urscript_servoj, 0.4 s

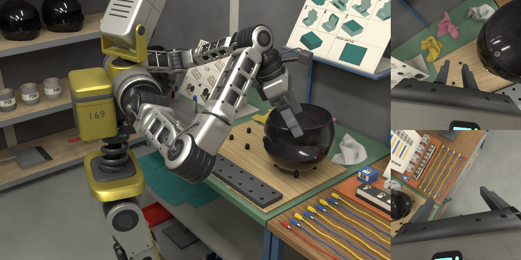R joints 159 89 -111 113 -95 115 -134, 338 -475 486, 43 -25 -87, -50 -86 0, 110. L joints 68 29 -53 91 40 -97 17, 597 180 299, 55 11 -83, -33 -88 -33, 30. Torso joints 472. Base. Camera -184 -1278 954, 29 84 -47, 94 -33 -2
servoj([2.7755, 1.5513, -1.9379, 1.9641, -1.6611, 2.0091, -2.3321]) # right
rq_move(0) # right
servoj([1.1868, 0.5082, -0.9220, 1.5964, 0.6906, -1.6852, 0.3002]) # left
rq_move(186) # left
set_torso([0.472])
set_base([0.000, 0.000, 0.0000])

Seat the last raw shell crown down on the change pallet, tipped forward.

servoj([2.7750, 1.5530, -1.9382, 1.9651, -1.6612, 2.0082, -2.3322]) # right
servoj([1.2655, 0.2248, -1.0073, 1.1789, 0.6336, -1.4985, 0.2639]) # left
set_base([0.000, 0.000, -0.0005])
